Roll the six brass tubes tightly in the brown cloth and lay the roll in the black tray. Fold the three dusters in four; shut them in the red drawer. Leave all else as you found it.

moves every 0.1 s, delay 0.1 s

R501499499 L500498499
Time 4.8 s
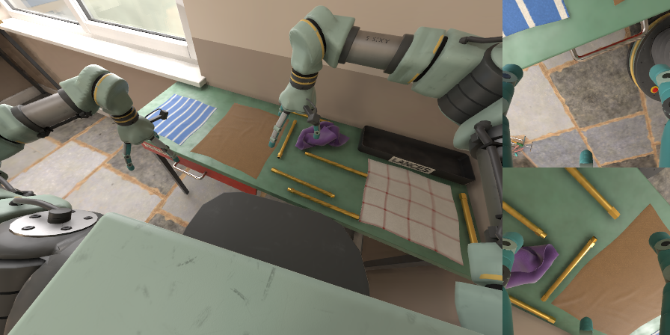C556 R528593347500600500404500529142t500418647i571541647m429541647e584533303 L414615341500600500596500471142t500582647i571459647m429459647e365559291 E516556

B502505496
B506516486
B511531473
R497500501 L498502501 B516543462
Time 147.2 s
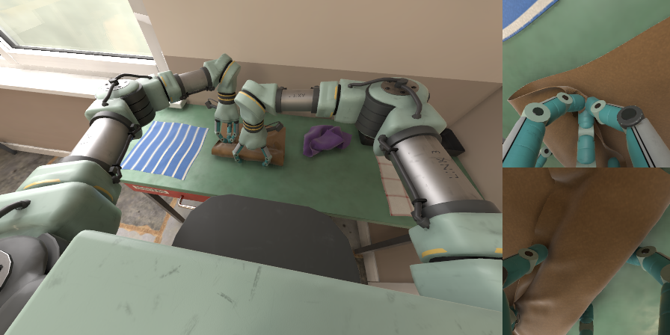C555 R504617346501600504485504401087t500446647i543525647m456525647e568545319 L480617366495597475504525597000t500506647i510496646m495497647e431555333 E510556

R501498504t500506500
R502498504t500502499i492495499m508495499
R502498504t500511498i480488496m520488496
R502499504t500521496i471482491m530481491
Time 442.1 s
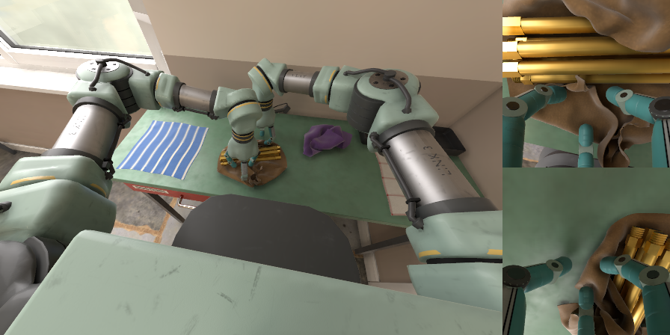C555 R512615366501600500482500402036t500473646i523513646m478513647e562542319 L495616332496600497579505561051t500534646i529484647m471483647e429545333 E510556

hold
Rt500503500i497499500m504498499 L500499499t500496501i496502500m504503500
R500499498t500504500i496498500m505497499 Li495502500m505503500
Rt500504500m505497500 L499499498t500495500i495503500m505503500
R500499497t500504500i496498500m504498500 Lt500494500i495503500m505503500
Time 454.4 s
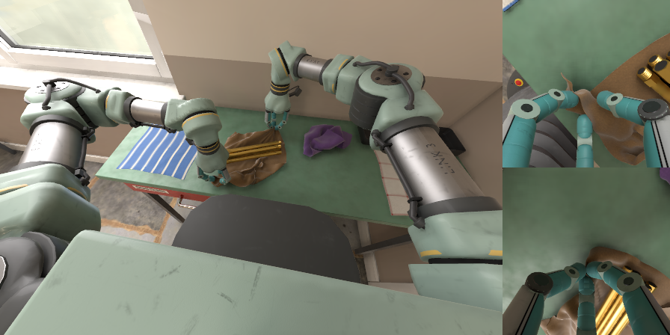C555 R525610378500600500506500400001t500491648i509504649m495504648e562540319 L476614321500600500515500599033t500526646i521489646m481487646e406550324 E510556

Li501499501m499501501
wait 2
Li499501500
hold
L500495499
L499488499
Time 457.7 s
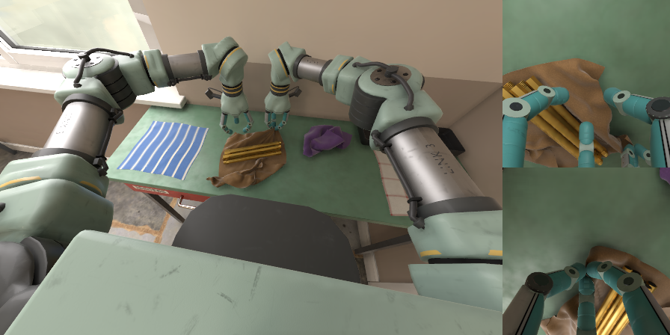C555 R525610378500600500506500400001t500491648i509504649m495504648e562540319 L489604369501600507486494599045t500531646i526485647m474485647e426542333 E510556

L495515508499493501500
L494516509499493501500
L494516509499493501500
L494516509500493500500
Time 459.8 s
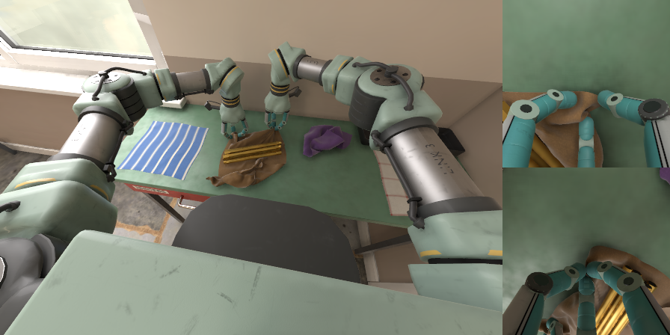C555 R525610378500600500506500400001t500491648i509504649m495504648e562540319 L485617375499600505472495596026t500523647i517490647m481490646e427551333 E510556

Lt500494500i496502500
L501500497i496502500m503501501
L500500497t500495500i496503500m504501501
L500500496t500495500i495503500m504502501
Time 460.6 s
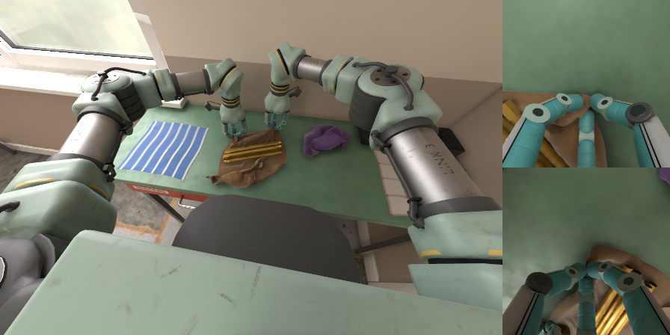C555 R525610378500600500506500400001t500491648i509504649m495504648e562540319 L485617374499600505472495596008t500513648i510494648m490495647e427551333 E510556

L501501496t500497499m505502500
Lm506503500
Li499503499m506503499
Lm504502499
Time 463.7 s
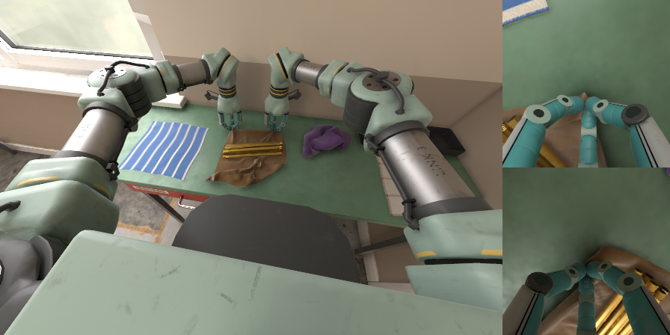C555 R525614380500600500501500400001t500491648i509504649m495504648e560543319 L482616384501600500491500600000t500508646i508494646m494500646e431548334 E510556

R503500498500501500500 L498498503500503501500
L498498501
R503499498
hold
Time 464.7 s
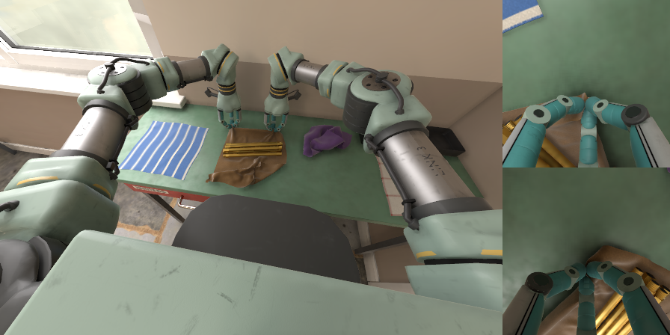C555 R524613379500600500501500400001t500491648i509504649m495504648e560543319 L482613384500600500495500600000t500508646i507494646m494500646e432547334 E510556

R499488491499498500500 L502480488499501500500
R500486490 L501479487
R501485489498500500500 L501479485498500501500
R501484484497500500500 L501478479497500500500
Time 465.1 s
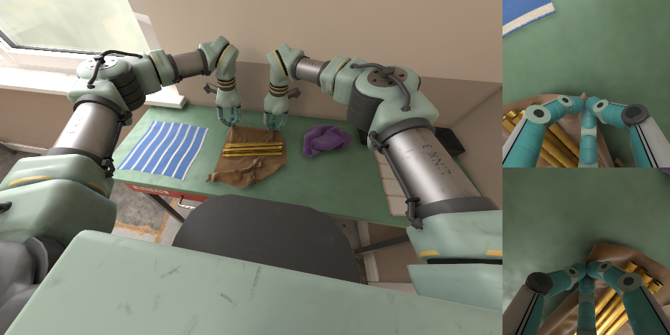C555 R524611378500600499503499400001t500491648i509504649m495504648e562540319 L482608381501600499497501600000t500508646i507494646m494500646e430543334 E510556

R501483479496500500500 L501477472496500500500
R501484474496500500500 L501479465496500500500
R501488472496500500500 L501482461496500500500
R501493471496500500500 L501489460496500500500
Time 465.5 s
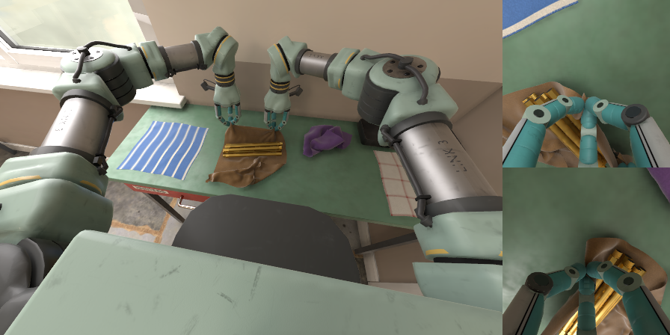C555 R524606372500600496503496400001t500491648i509504649m495504648e566536319 L482601374501600496497504600000t500508646i507494646m494500646e426539332 E510556

R502497472496500500500 L501496460496500500500
R501501476 L501502466496500500500
R501504480497500500500 L501506472
R501505484 L501508477497500500500
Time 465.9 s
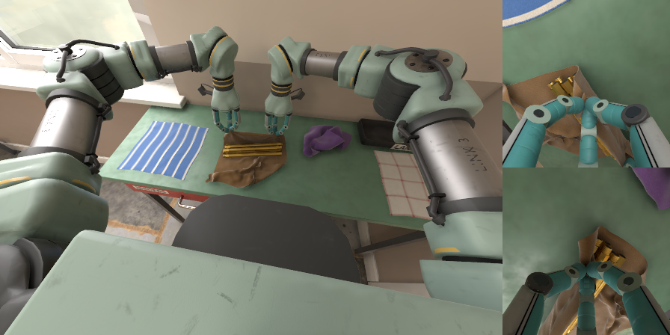C555 R524605364501600492503492400001t500491648i509504649m495504648e572534318 L483599362501600492497508600000t500508646i507494646m494500646e421538331 E510556

R501506485497500500500 L501508480
R501505488 L501508483498500500500
R501505490497500500500 L501508486498500500500
R501504492 L501509487498500500500
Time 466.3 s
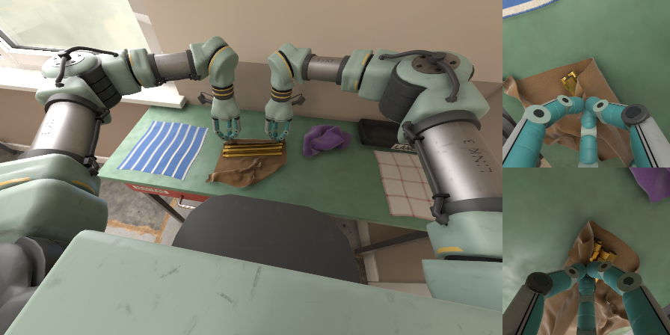C555 R524607360501599489503489401001t500491648i509504649m495504648e574535318 L483602355501599490497510599000t500508646i507494646m494500646e419541330 E510556

R501504493498500500500 L500509489497501500500
R501502494498500500500 L500508490
R501501494 L500507492498500500500
R501499494498500500500 L501506493498500500500
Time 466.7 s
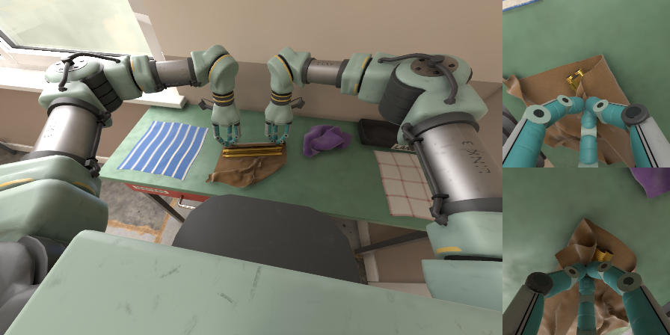C555 R524608358501599487503487401001t500491648i509504649m495504648e574536318 L483605352501599487497513599000t500508646i507494646m494500646e419543330 E510556

R500499494498500500500 L501506494
R501499494498500500500 L501507494498500500500
R501500494498500500500 L501508494498500500500
R501500493498500500500 L500509493498500500500
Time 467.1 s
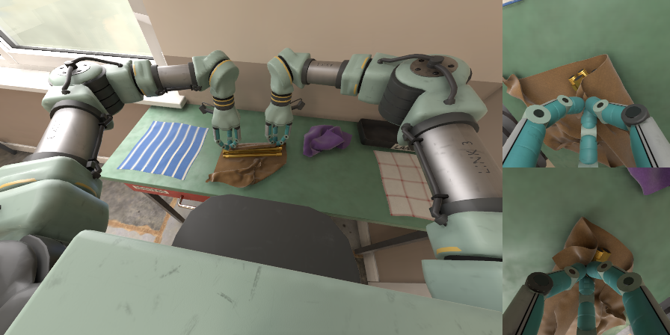C555 R524609356501599485503485401001t500491648i509504649m495504648e574536318 L483608350501599485497515599000t500508646i507494646m494500646e418545330 E510556

R501501493 L501508493498500500500
L500506494
R501500497499500500500
hold
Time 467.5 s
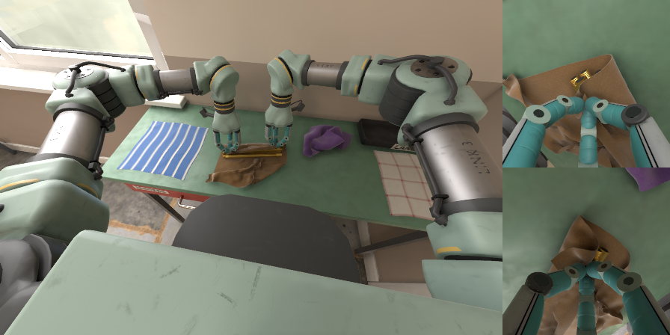C555 R524609354501599483503483401001t500491648i509504649m495504648e575536318 L483610349501599483497517599000t500507646i507493646m494500646e418547330 E510556

hold
R500499499
Lm535517466
hold
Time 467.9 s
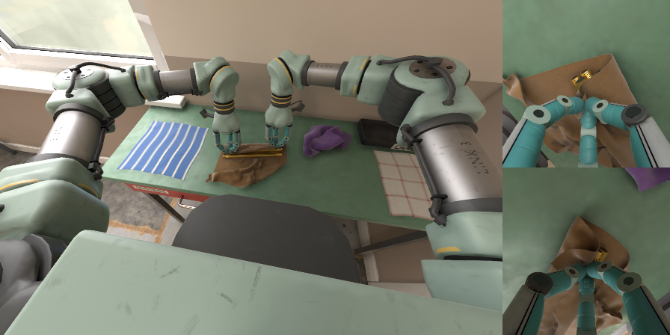C555 R524609355501598482503482402001t500491648i509504649m495504648e575536318 L483610349501599483497517599000t500507646i507493646m494500646e418547330 E510556

hold
hold
hold
hold
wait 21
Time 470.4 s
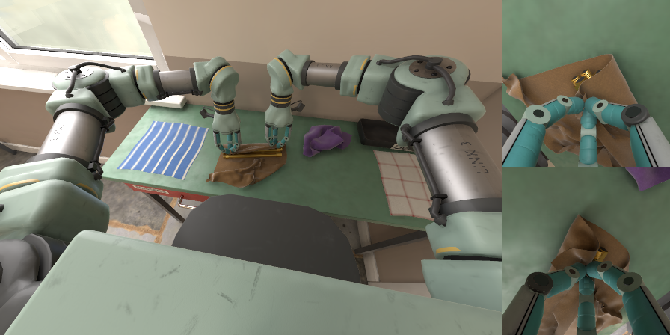C555 R524609355501598482503482402001t500491648i509504649m495504648e574536318 L483610349501599483497517599000t500507646i507493646m494500646e418547330 E510556

hold
hold
hold
hold
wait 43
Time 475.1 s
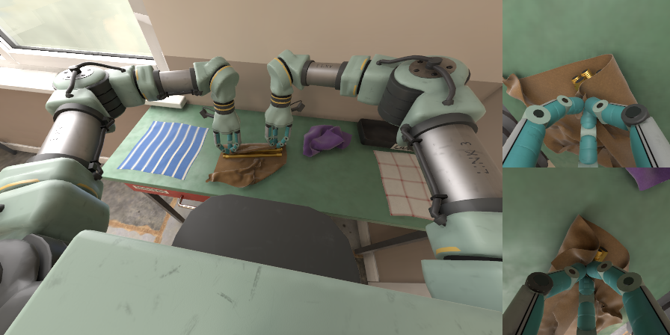C555 R524609355501598482503482402001t500491648i509504649m495504648e574536318 L483610348501599483497517599000t500507646i507493646m494500646e418547330 E510556

hold
hold
hold
hold
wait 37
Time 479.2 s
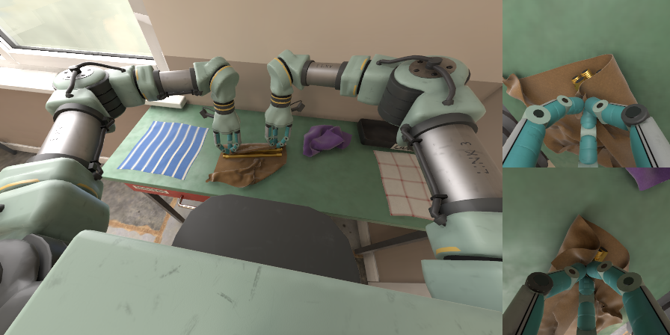C555 R524609355501598482503482402001t500491648i509504649m495504648e574536318 L483610348501599483497517599000t500507646i507493646m494500646e418547330 E510556

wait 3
R501499497t500533476i460479462m538478462 L500502497t500473481i467522469m534516467
R501498496t500521485i472485476m526485476 L500501495t500484489i478515481m523510480
R501498494t500499495i496499492m501499493 L500500493t500504498i499503495m501497495
R501497494t500485498i512508497m485508498 L500499492t500517501i514495500m485488500
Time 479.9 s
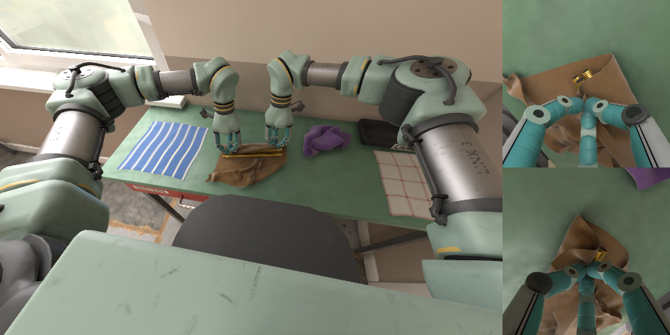C555 R524609354501598482503482402001t500491648i509504648m494504648e575536318 L483610348501599483497517599000t500507645i507493646m494500646e418547330 E510556

R501498493t500482500i514510499m482510499 L500498492t500520502i517494501m483486502
R501498493t500483502i517511502m482511502 L501497492t500520503i517493503m483487503
R501498491502500501500t500494501i508505501m491505501 L501498491501500501500t500517502i507496501m492495501
R500499490503500501500i502501500m498501500 L501500490503500501500t500512502m498499500
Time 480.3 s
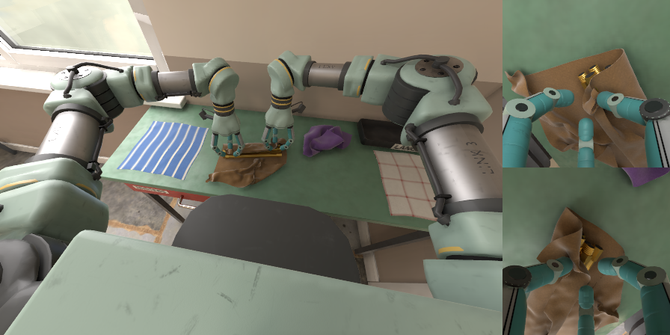C555 R525609352501598482503482402036t500473647i522513646m478513646e576536317 L483610346501599483497517599035t500524645i523488646m478487646e417547330 E510556

R500499488504500501500i498499500m502499500 L500501489504500501500t500509502i499500500m501501500
R500500487505500500500t500507498i491495497m509495497 L500502488504500500500
R501500486505500500500t500501500i499500500m501500500 L500503488504500500500t500504502
R500500486505500500500 L500504488504500500500t500501502
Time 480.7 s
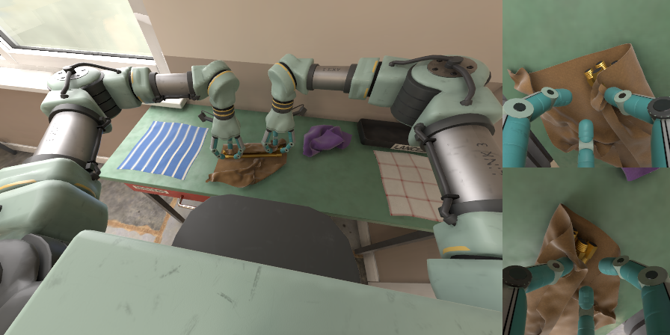C555 R525609349500599487503487401029t500476646i519511645m481511645e580536317 L483610343501599488497512599040t500532646i523487646m477487646e416547329 E510556

R501500486505500500500i504502502 L500504487504500500500t500499502
R501500487504500500500 L500504487504500500500t500499502
R500497489503500500500e507502498 L499501489t500499501
R499493491e503500499 L497496490t500497500
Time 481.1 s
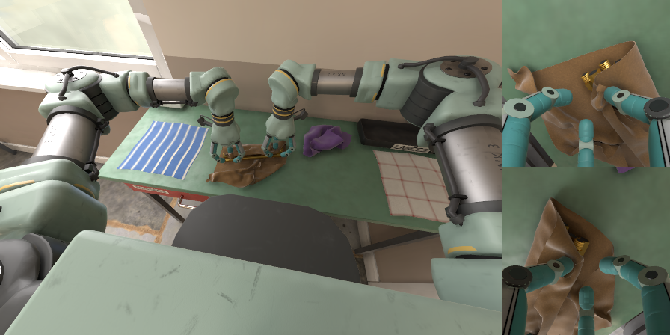C555 R525609345500600492503492400035t500475647i522513647m478513646e584535316 L483611340501600493497507600039t500531648i523487647m478487646e415548329 E510556

R498488491e502498499 L495489489t500496499
R497485491 L493485487t500496498
R495484490501502500500 L492484486500499500500t500497499
R493487490501503500500 L490486485501498501500
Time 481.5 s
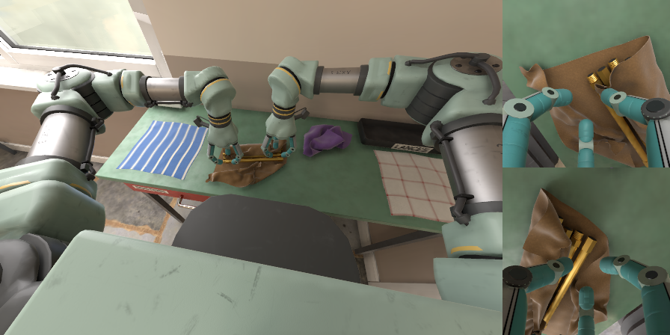C555 R524606343500600493503493400035t500475647i522513647m478513646e585534315 L482608336501600493497507600036t500527647i523487647m478487646e413546328 E510556

R491490490502505500500 L488490485502496501500
R489492490502506500500 L486492484502494501500
R488494490503507500500 L484494484503493500500
R487495490503507500500 L484495484503492500500
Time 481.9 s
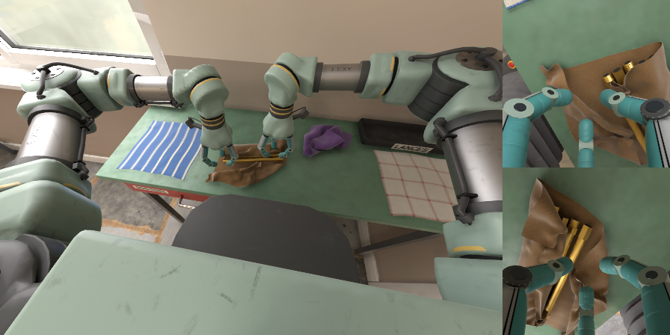C555 R521603340500600495498495400035t500475647i522513647m478513646e585532315 L478605332500600495493505600036t500526647i523487647m478487646e409545326 E510556

R487495490503508500500 L483496484503492500500
R488495491503508500500 L484496485503492501500
R490496492503507500500 L486496487502493501500
R492497493502505500500 L490496489502494501500
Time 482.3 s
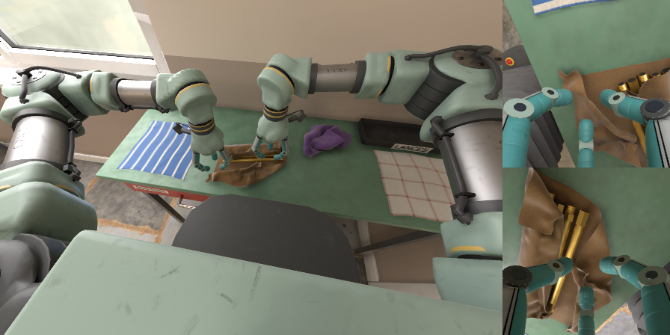C555 R517602337500600498489498401035t500475647i522513647m478513646e583532315 L473604327500600499484501599036t500526647i523487647m478487646e403545323 E510556

L494497493
R498498497 L497498496501498500500
hold
hold
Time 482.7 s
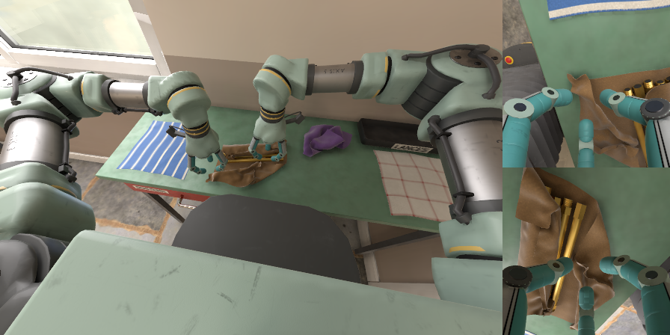C555 R515601336500600499486499401035t500475647i522513647m478513646e582532316 L470603325500600500480500598036t500526647i523487647m478487646e401545321 E510556

hold
R500500499501503500500t500501499i498499499m500499500 L500500498
R500502499501507500500t500509497i489494495m510494496 L499502497500500499500
R499504498500512500500t500503500i497498500m502499500 L498505497500500498500
R499506498500515500500t500506498i492495497m508495497 L497507496499500497500
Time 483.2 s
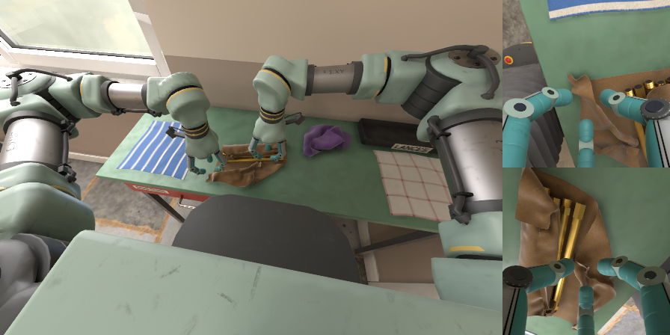C555 R515602336500600500482500402025t500479645i517510645m482510645e582532316 L470604325501600500480500598036t500526647i523487647m478487646e400545321 E510556

R498506498500517500500t500515493i481489489m519489489 L496509496499500496500
R498507498500519500500t500503499i496498499m503498499 L496509496499500496500
R498507498500519500500t500509497i490494495m510494495 L496509496500500496500
R499507498500519500500t500490505i512508507m488507507 L496509496500500496500
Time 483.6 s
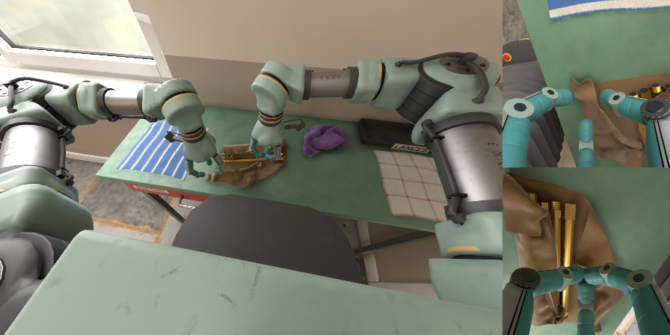C555 R515604336500600500464500407004t500488642i507504641m492504641e581534316 L469607324505600499480502598036t500526647i523487647m478487646e397548318 E510556

R499507498500519500500 L496509495
R499507498500519500500 L496509495499500497500
R498508498500520500500 L496509496499500497500
R498507498500519500500 L497509496499500496500
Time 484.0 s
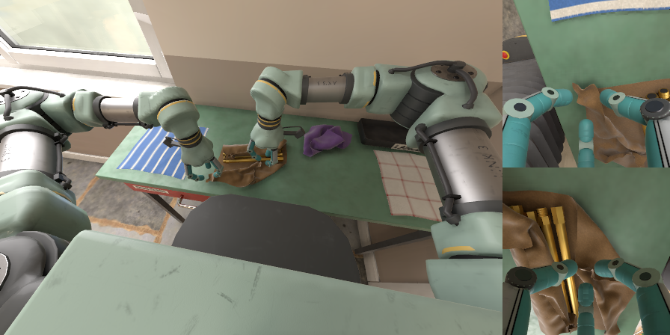C555 R514607336500600500446500416024t500480646i517510646m482510646e581537317 L468610323508600499480503598036t500526647i523487647m478487646e394550316 E510556

R498508498500519500500 L497510497
R498508498501519500500 L498510497
R498511498501518500500 L499510498500500499500
R498514498501516500500 L500510498500500499500
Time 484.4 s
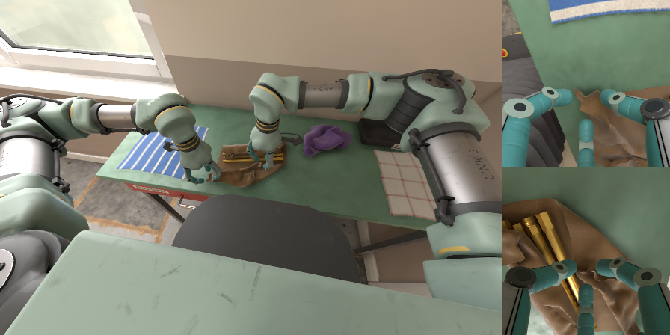C555 R513609335500600500429500429026t500479646i518511646m481510646e580541317 L467614322511599498480504598036t500526647i523487647m478487646e391553313 E510556

R498517498500511500500 L500509499
R499518499 L500507499
R499514499
R500508499
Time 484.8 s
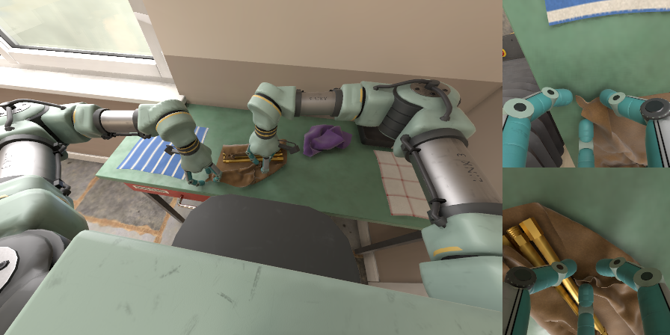C555 R512615335500600500421500438026t500479646i518511646m481510646e580545317 L467617322512599498480504598036t500526647i523487647m478487646e390555312 E510556

hold
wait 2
Rt500504500i496497500m504498500 Lt500494500i496502500m504502500
L501499499
Rt500504500i496497500m504498500 Lt500494500i496502500m504503500
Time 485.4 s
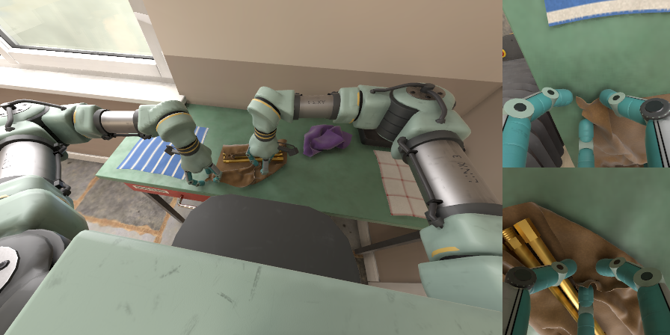C555 R512616335500600500421500438025t500480646i518511647m482510647e579547317 L466617322512599498480504598034t500525647i522487646m478487646e390555312 E510556

Rt500504500i496497500m505498500 Lt500494500i496502500m504503500
Rt500504500i496498500m504498500 L501499499t500494500i496502500m504503500
Rt500504500i496498500m505498500 Lt500494500i496502500m504502500
Rt500504500i495498500m505497500 Lt500494500i496503500m504502500
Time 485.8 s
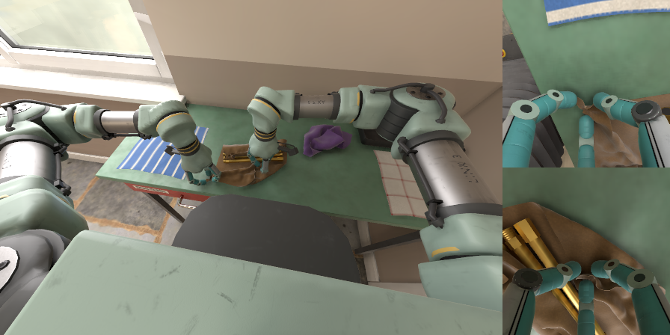C555 R512616335500600500421500438013t500485646i513507647m487508647e579547317 L467617322512599498480504598021t500517647i517490646m483490647e390555312 E510556

Rt500504500i495497500m505497500 Lt500494500i496503500m504502500
Rt500504501i495497500m505497500 Lt500494500i496503500m504502500
Rt500504501i495497500m505497500 Lt500494500i496502500m505503500
Rt500505500i495497499m505497499 Lt500494500i496502500m505503500
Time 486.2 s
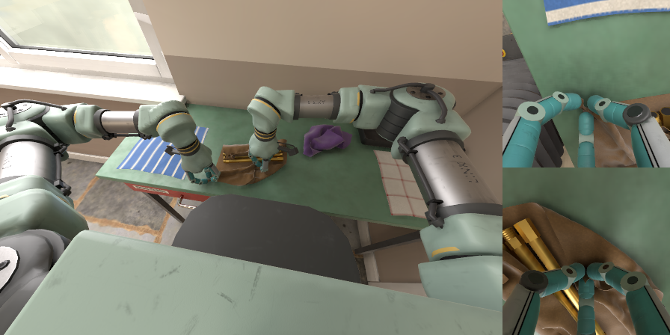C555 R512616335500600500421500438003t500490647i508505647m492505647e579547317 L467617322512599498480504598010t500509647i513493647m487493647e390555312 E510556

Rt500506499i494497499m507496499 Lt500494500i496502500m505503500
Rt500507499i493496499 Lt500494499i495503500m505503499
Rt500504499i494497499m504497498 Li495503500m506504499
Rt500515492i481490488m520488487 Li495503499m503503498
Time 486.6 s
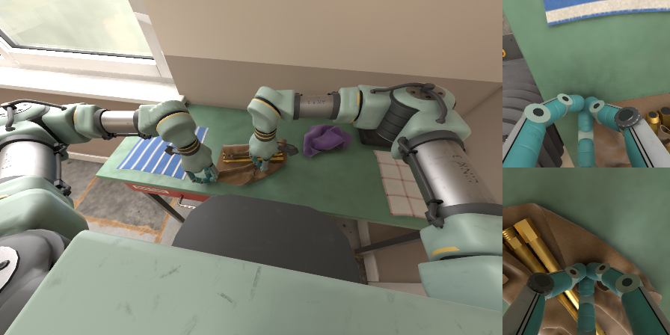C555 R512616335500600500421500438000t500492648i507503649m492505650e579547317 L467617322512599498480504598002t500505648i509495647m490493648e390555312 E510556

Rt500527483i468482473m533480472 Lt500497498i494504499
Rt500534475i461478459m541476459 Li494504499
Rt500533475 Li493504499
L501500499t500491496i491506494m509506495
Ri463478461 Lt500479487i477514481m523513484
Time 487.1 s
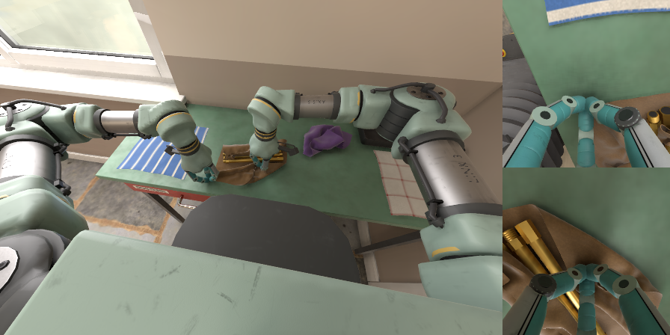C555 R512616335500600500421500438000t500495648i504503648m493506650e579547317 L467617322512599498480504598000t500506648i506496649m491495647e390555312 E510556

Lt500469478i466520466m533519471
Lt500467475i464522462m534520467
Li465523463
L501499499
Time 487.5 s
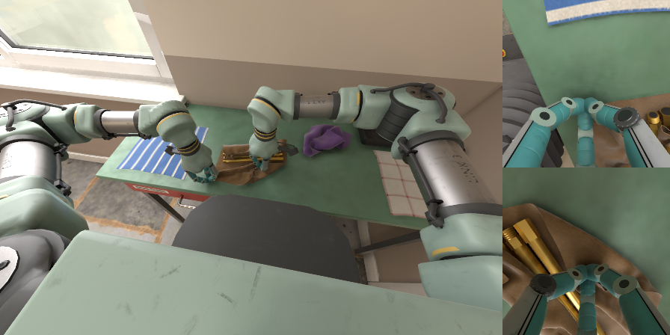C555 R512616335500600500421500439000t500495647i505503648m493506650e579547317 L467617322512599498480504598000t500504648i504495647m494496646e390555312 E510556

hold
R500499499t500531477
hold
Rm540474458 L502499499
R500499499
hold
R500499499
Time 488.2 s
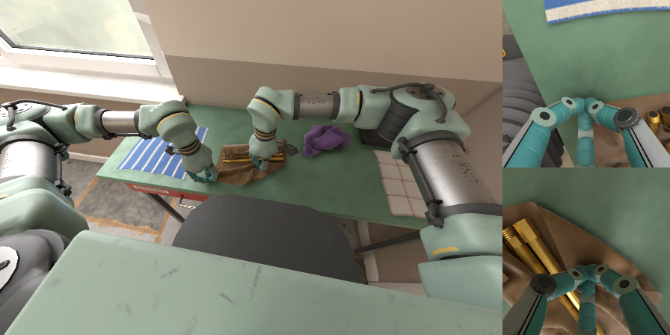C555 R512616335500600500421500438000t500495647i504503648m493506650e579547317 L467617322512599498480504598000t500504648i504495647m494496646e391555312 E510556

hold
hold
L502500499
hold
hold
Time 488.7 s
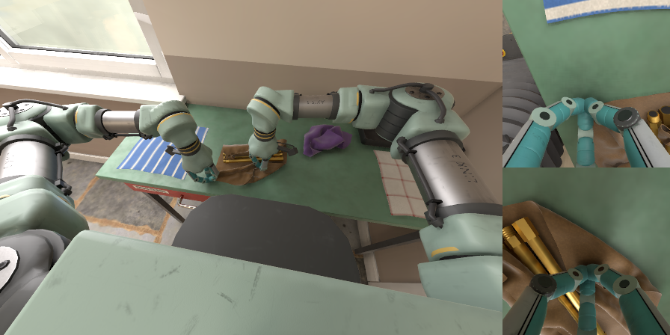C555 R512616335500600500421500438000t500496647i505503648m493506650e579547317 L467617322512599498480504598000t500504647i504495647m494496646e391555312 E510556

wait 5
R501497498 L501498499500500501500
R502494497 L501496499501501502500
R504490495 L502492499501502503500
R506487494 L503489499501502504500
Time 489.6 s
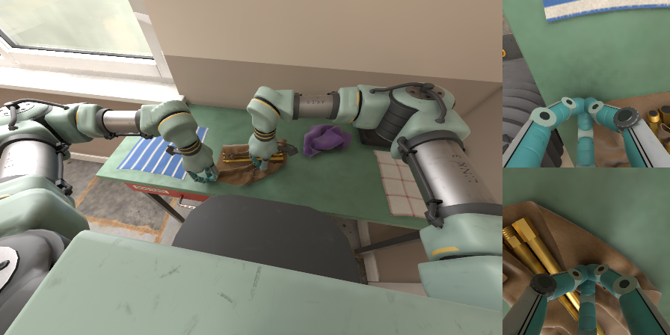C555 R512616335500600500421500438000t500496647i505503648m493506650e579547317 L467617322512599498480504598000t500504647i504495647m494496646e391555313 E510556

R507486493500499500500 L504488499501502504500
R508486492500496500500 L504487499501502504500
R508487491500492500500 L504487499501503504500
R509488490500489500500 L504487499501503504500
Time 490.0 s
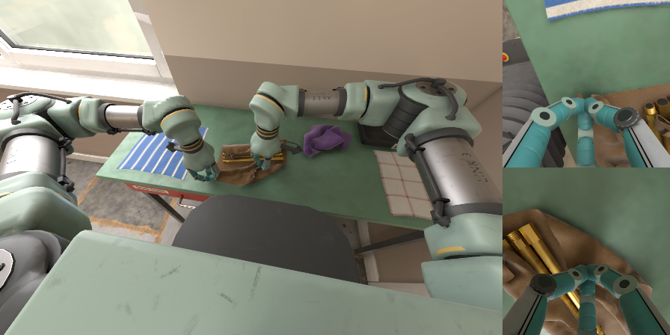C555 R514612333500600500422500438000t500496647i505503648m493506650e581544317 L468614322508600499482502598000t500504647i504495647m494496646e394553316 E510556

R509488489500486500500 L504487499501503505500t500468476m533520468
R509489489500485500500m541475458 L504488499501502505500
R508490490500487500500 L504489499501502504500t500485490i480514485m517511488
R506492492500490500500 L503491499500502503500i481514485
